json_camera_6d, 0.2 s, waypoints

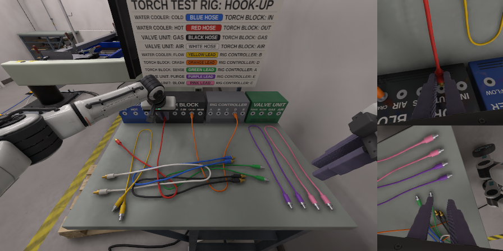R 334 110 349, -17 67 72, -51 56 -65, 27. L -118 -42 683, 0 30 95, -100 -1 0, 14. Base. Head -2 41. Camera 492, 0 -76 -65
{"right": {"position": [0.334, 0.110, 0.349], "rotation": [0.842, 0.478, -0.249, -0.511, 0.562, -0.650], "gripper": 0.027}, "left": {"position": [-0.118, -0.042, 0.683], "rotation": [-0.004, 0.953, -0.303, -1.000, -0.006, -0.003], "gripper": 0.014}, "base": [0.000, 0.000, 0.000], "head": [-0.027, 0.710]}

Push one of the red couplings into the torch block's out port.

{"right": {"position": [0.334, 0.110, 0.349], "rotation": [0.842, 0.478, -0.249, -0.511, 0.562, -0.650], "gripper": 0.027}, "left": {"position": [-0.117, -0.044, 0.684], "rotation": [-0.007, 0.953, -0.304, -1.000, -0.008, 0.000], "gripper": 0.000}, "base": [0.000, 0.000, 0.000], "head": [-0.027, 0.711]}
